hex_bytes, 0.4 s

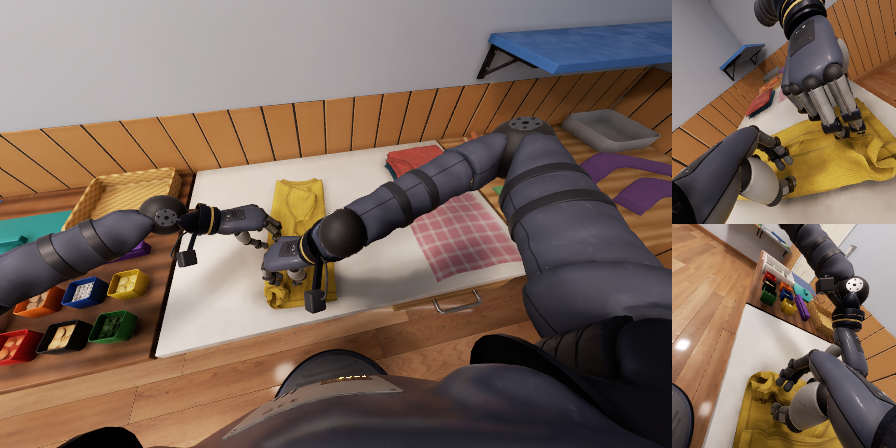R -108 467 194, -7 100 -2, -98 -7 19, 22, tips 15 28 125, 23 66 125, 6 66 125, -10 40 66, -21 39 60. L -167 480 301, 26 96 6, -87 26 -41, 13, tips 15 -33 124, 23 -61 125, 6 -61 125, -10 -40 66, -22 -39 59. Base. Head -11 53. Camera 1332, 0 80 60, 100 0 0

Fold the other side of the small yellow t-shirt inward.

86883E8818687DC6CEC418008008008008008008008008008008008008008008008BA8298B184E81F9B4DBE800800800800800800800800800800800800800800800800800800800800
